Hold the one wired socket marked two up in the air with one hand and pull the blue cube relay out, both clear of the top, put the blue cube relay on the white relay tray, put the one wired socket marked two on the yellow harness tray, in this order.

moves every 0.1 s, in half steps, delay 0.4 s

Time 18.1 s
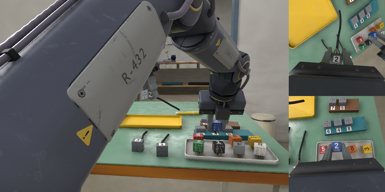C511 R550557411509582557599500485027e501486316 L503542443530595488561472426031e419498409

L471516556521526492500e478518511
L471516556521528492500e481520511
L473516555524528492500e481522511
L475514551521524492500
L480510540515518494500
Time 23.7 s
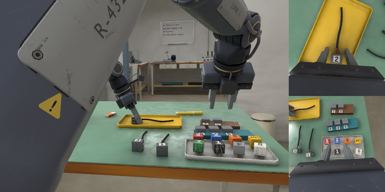C511 R549539399508582557599500485036e497473305 L493569473543590506516500401048e408515417

L480424493
L478420494
L478428494
L481438494
L486458495
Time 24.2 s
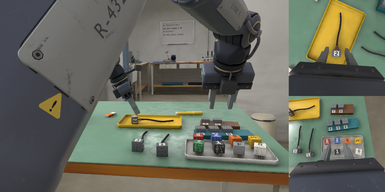C511 R549539399508582557599500485036e497473305 L489556473543590507516500401048e406508416

L492474496
L498488497
hold
hold
hold
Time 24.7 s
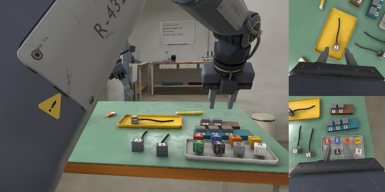C511 R549539399508582557599500485036e497473305 L484540472543590506516500401048e405502413

hold
hold
hold
hold
hold
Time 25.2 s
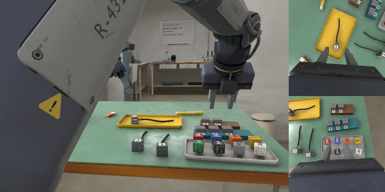C511 R549539399508582557599500485036e497473305 L484540472543590506516500401048e405502413

hold
hold
hold
hold
hold
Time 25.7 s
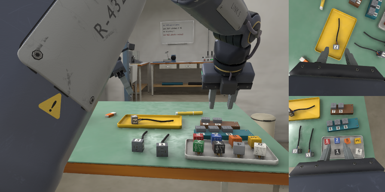C511 R549539399508582557599500485036e497473305 L484540472543590506516500401048e405502413

done
